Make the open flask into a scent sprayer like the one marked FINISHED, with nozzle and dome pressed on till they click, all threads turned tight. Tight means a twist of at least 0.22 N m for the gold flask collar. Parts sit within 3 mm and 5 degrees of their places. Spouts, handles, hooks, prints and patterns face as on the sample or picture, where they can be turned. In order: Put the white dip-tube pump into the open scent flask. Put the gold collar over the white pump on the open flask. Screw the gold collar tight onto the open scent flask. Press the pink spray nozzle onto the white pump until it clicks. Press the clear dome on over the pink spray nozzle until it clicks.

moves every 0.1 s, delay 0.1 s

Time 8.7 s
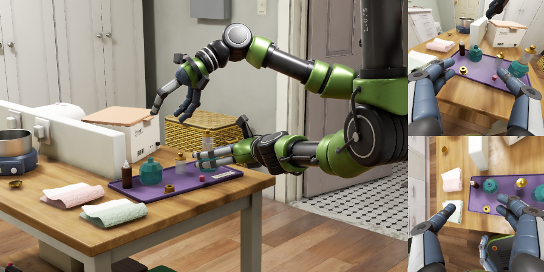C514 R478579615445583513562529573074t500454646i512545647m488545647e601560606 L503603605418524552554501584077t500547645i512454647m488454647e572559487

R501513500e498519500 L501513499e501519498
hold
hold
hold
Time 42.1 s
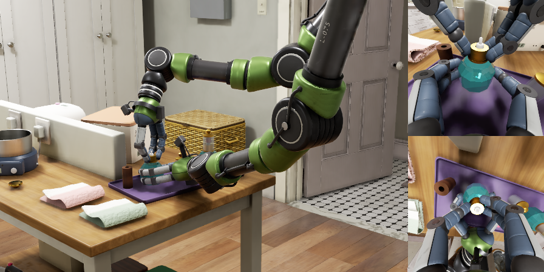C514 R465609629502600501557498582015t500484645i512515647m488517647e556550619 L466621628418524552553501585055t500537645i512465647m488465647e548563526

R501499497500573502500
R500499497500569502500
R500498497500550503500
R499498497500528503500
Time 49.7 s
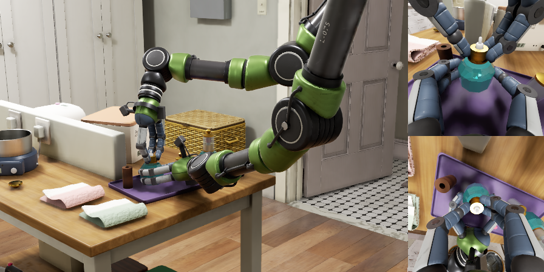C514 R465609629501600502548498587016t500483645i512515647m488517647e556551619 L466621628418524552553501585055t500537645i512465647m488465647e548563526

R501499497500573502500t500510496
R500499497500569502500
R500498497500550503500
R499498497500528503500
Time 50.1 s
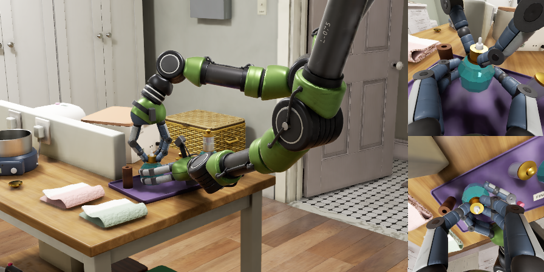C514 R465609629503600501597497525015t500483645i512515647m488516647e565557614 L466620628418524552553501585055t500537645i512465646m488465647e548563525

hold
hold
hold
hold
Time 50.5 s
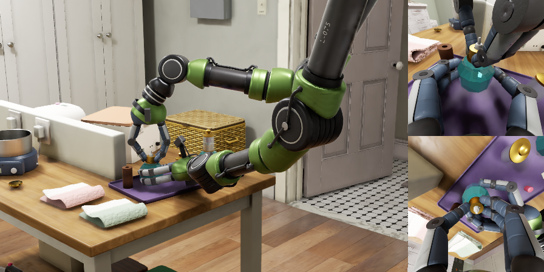C514 R465609629501600500600499501015t500483645i512515647m488516647e567558612 L466621628418524551553500585055t500536645i512465647m488465647e548563525

R501499499500500500500
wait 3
R500499499500501501500t500506498i500494498m500494498
R500498498500498501500t500501500i500499500m500499500
R500498498499479501500t500499500i500501500m500501500
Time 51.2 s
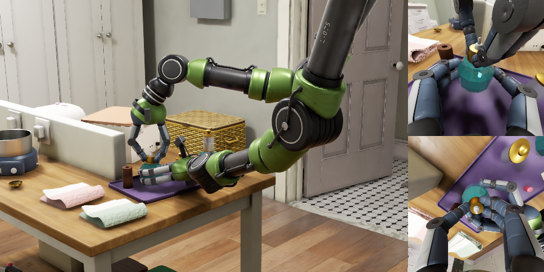C514 R465609629501600501600499501016t500483645i512515647m488516647e567558612 L466621628418524551553501585055t500536645i512465647m488465647e548563525

R501499498499456500500t500498500i500503500m500503500
R501499499499438500500t500497500i500504500m500504500
R500499499499431501500t500496500i500506500m500506500
R499498500499428501500t500496500i500505500
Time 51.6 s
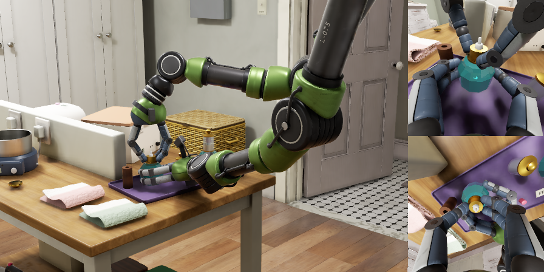C514 R465609628502600501593498538021t500479645i512517647m488518647e565557615 L466621628418524552553501585055t500536645i512465647m488465647e548563526

R499498500499428501500t500504500i500495500m500494500
R499498499499427501500t500505500i500495500m500494500
R500498499498435500500t500505500i500494500m500494500
R500497499498473500500t500505500i500499500m500494500
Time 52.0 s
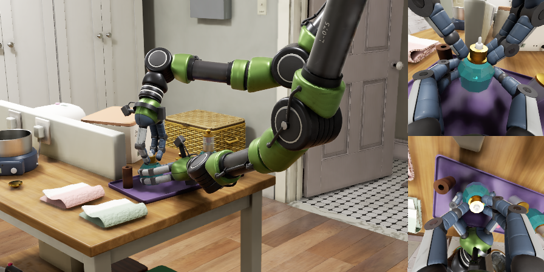C514 R465610629501600502536498593020t500480645i512518647m488517647e554549620 L466621629418524551553501585055t500536645i512465647m488465647e548563526

R500498499499518500500t500503500m500499499
R501499499500552500500t500511495i500489496m500489496
R502499499501566501500t500521489i500481492m500481491
R501499499500570501500t500527485i500476489m500475488
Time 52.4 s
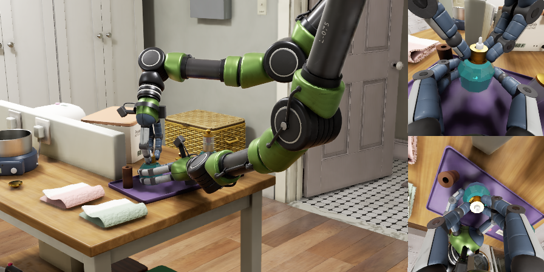C514 R465609629501600501532499595017t500483646i512517647m488516647e553548620 L466621629418524552553501585055t500536645i512465647m488465647e548563526

R501498499500571501500t500529484i500474488m500474487
R500498498500572502500t500529483i500473486m500473486
R500498498500569502500t500522489i500479491m500479491
R499498498500550503500t500508497i500492497m500493497
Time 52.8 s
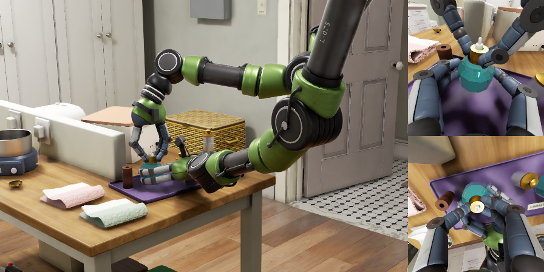C514 R465609629502600501590498543014t500485644i512517647m488515647e564556615 L466620629418524552553501585055t500537645i512465646m488465647e548563526

R499498499500524502500t500499500i500501500m500501500
R500498499500488501500t500497500i500502500m500502500
R501499499500459500500t500497500i500504500m500504500
R501499500500439500500t500496500i500504500m500505500
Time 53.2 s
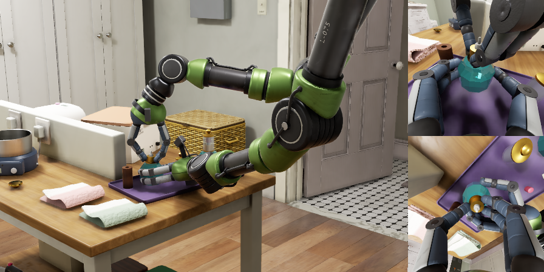C514 R465609628501600500600499507018t500482644i512518647m488516647e567558613 L466621628418524551553501585055t500537645i512465647m488465647e548563526

R501499500500431501500t500495501i500504500m500505500
R500499500499428501500t500495501
R499498499499427501500t500502501i500494500m500494500
R499498499499427500500i500494499
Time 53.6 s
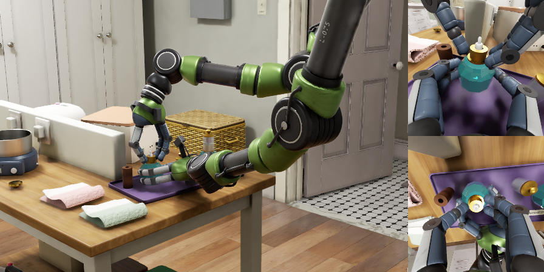C514 R465610629501600501571498571028t500477645i512522647m488522647e561554617 L466621629418524551553501585055t500537645i512465647m488465647e548563526

R500498499498435500500t500505500i500493499m500493499
R500498499498473500500t500505500i500494499m500493499
R500498499499517500500t500505500i500499500m500499500
R501499499500551500500t500501500i500499500m500498499
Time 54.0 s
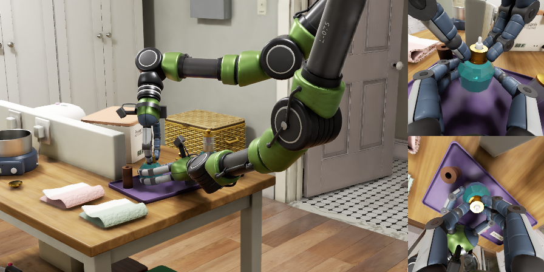C514 R465609629500600500508500600018t500481646i512517647m488516647e549545622 L466621628418524551553501585055t500536645i512465647m488465647e548563526

R502499499501567500500t500512495i500490496m500488495
R502499499500571501500t500523488i500480491m500479490
R501498499500572501500t500531481i500473487m500472486
R500498498500572502500t500530482
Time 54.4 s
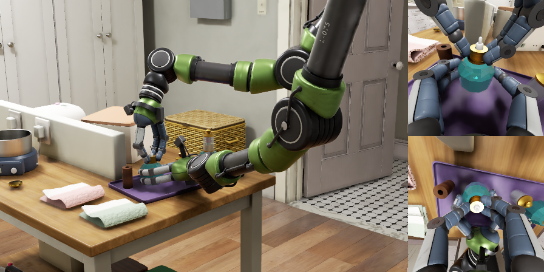C514 R465609629502600501566498575015t500484645i512516647m488515647e559553618 L466621629418524552553501585055t500537645i512465647m488465647e548563526

R500498498501569502500t500529483
R499498498501550503500
Rt500528485
hold
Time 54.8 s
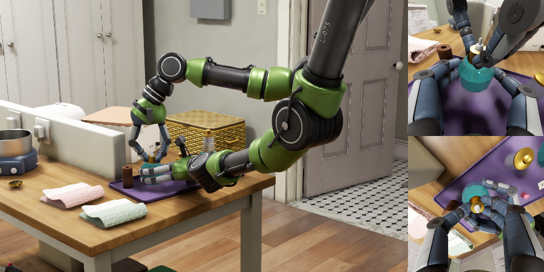C514 R465609629502600500600498510014t500485644i512517647m488516647e567558613 L466620628418524552553501585055t500536645i512465646m488465647e548563526

hold
hold
hold
Rt500515494i500485495m500484494
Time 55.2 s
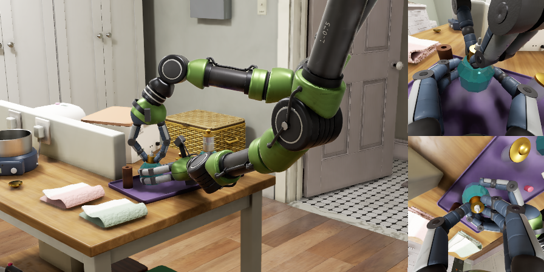C514 R465609629501600501600499501014t500485644i512516647m488516647e567558612 L466620628418524552554501584055t500536645i512465647m488464647e548563526

Rt500500499i500499500m500499500
Rt500499500i500502500m500502500
Rt500498500i500503500m500503500
Rt500498500i500504500m500505500
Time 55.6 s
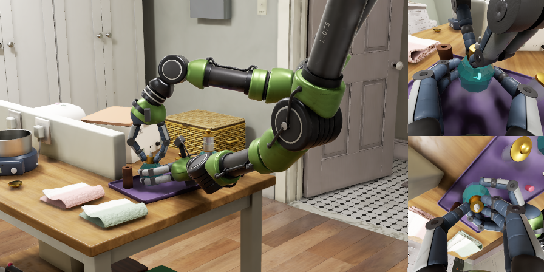C514 R465609628500600500600500501018t500482645i512518647m488517647e567558612 L466621628418524552553501584055t500536645i512465647m488464647e548563526

Rt500495500i500506500m500507500
Rt500494500i500504499
Rt500496500m500503499
Rt500498501
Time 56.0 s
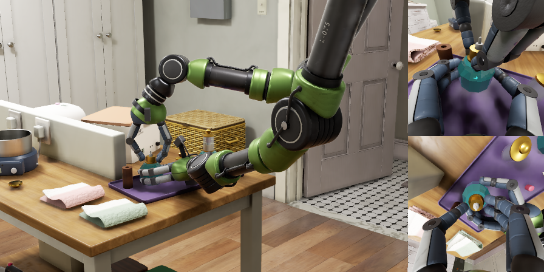C514 R465609628500600500600500501029t500477645i512523647m488523647e567558612 L466621629418524552553501585055t500536645i512465647m488465647e548563526

hold
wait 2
R501500500500478499500t500502500i500499500m500498500
R501499501500459499500t500508498i500495499m500494499
R500499501499460500500t500505500i500496500m500495500
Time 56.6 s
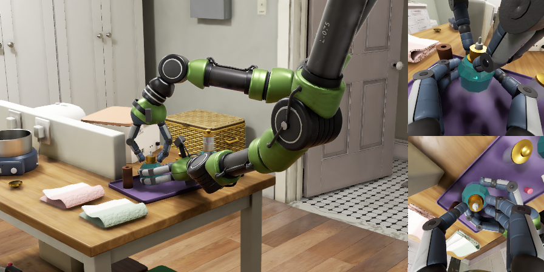C514 R465609628501600501599499512029t500477645i512523646m488523646e567558612 L466621629418524551553501585055t500536645i512465647m488465647e548563526

R500498500499475501500t500504500i500496500m500496500
Rt500498501i500497501m500496501
R501499499500499500500i500496500m500496500
R501499499500507500500i500496500m500495500
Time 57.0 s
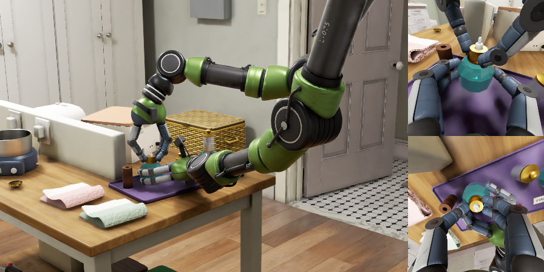C514 R465609629500600500592500540021t500480646i512518647m488517647e565557615 L466621629418524551553501585055t500536645i512465647m488465647e548563526

R501499499500515500500i500495500m500495500
R500499499500520501500i500501500m500495500
R500499499500522501500t500509497i500495498m500494498
R500499499500523501500t500521491i500486494m500486493
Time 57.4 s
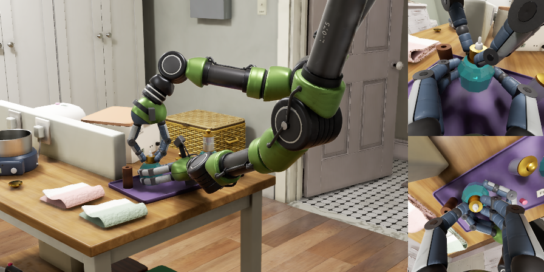C514 R465609629500600500597500525019t500479646i512516647m488514647e566557614 L466621628418524551553501585055t500536645i512465647m488464647e548563526

R500499499500522500500t500530484i500477489m500477488
R500499499500515500500t500527486
Rt500528485i500475488m500473486
R500499499501503501500i500477489
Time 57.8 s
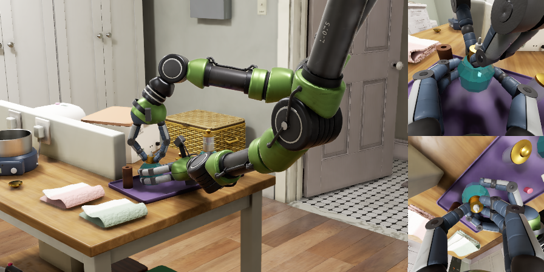C514 R465609629501600500600499503014t500484644i512514645m488515647e567558612 L466620628418524552553501585055t500536645i512465647m488464647e548563526

Rm500472485
Lt500484498i500516497m500517496
hold
Rt500514494i500488496m500485494
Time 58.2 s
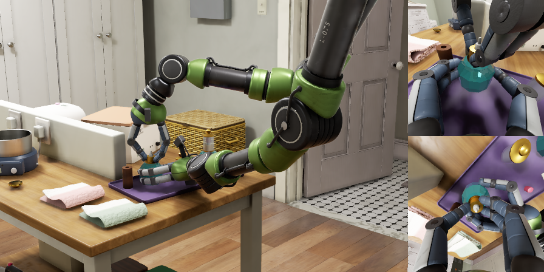C514 R465609629501600501600499502014t500484644i512514645m488515647e567558612 L466621628418524552554501584055t500536645i512465647m488464647e548563526

Rt500499500i500499500m500499500
Rt500499500i500501500m500502500
Rt500498500i500503500m500503500
Rt500497500i500504500m500504500 L501499500
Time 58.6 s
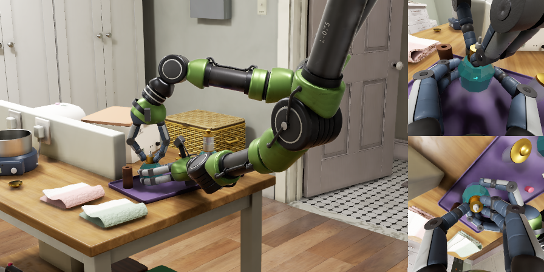C514 R465609629500600501600500502018t500481644i512516646m488516647e567558612 L466621628418524552553501585055t500537645i512465647m488465647e548563526

Rt500495501i500506500m500508500
R501499500i500506500m500506500
Rt500498501m500504499
hold
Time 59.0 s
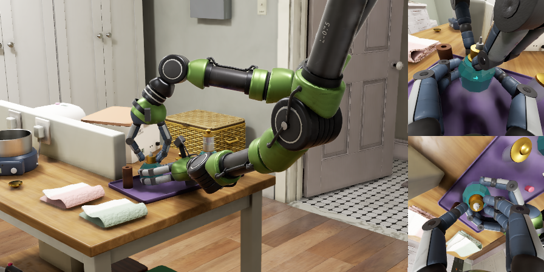C514 R465609628500600501600500502029t500477645i512522646m488523647e567558612 L466621628418524552553501585055t500537646i512465647m488465646e548563526

Rt500499500 Lt500482496
Rt500499500
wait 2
R502499499500477499500t500502500i500499500m500498500
R502500500500454499500t500510497i500493498m500492498
R501499500499436500500t500504499i500497499m500497499
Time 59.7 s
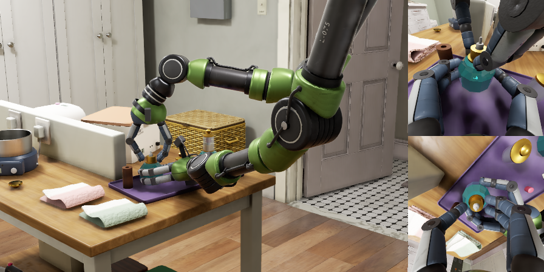C514 R465609629501600501600499506030t500476645i512523646m488523646e567558612 L466621628418524552553501585055t500537645i512465647m488465646e548563526

R499499500499433501500t500510497i500491498m500492498
R499498499498447501500t500518493i500486496m500487496
R499498499499466501500t500527486i500479492m500480492
Ri500480491
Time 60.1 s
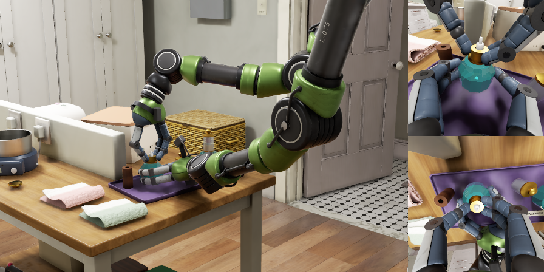C514 R465609629501600501572499569015t500484643i512517645m488515644e561554617 L466621629418524552553501585055t500537645i512466646m488466646e548563526

R501498500500496500500t500524488i500478491m500483493
R501498500500509500500t500517493i500482494m500488496
R501498500500520500500t500516493i500483494m500489496
R501498499500527500500t500517493
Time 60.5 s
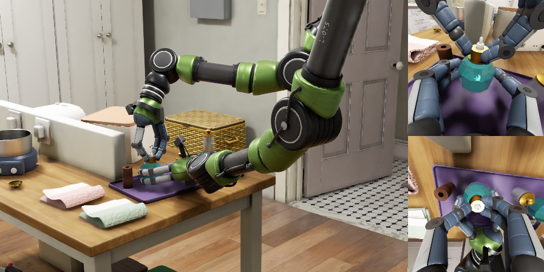C514 R465609629501600500564499576013t500485643i512517645m488513644e559553618 L466621629418524551553501585055t500537645i512466647m488466646e548563526

R500498499500530501500
R501498499500531501500
R501498499500532501500t500520491m500486494
R501499499500532500500t500522489i500482492m500484493
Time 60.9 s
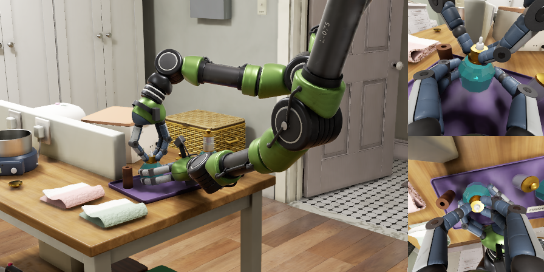C514 R465609629501600500585499552013t500484643i512516645m488514645e563556616 L466621628418524552553501585055t500537645i512466647m488466646e548563526

R500499499500530500500t500525487i500480491m500481492
R500499499500522501500t500526486i500479490m500480491
hold
hold
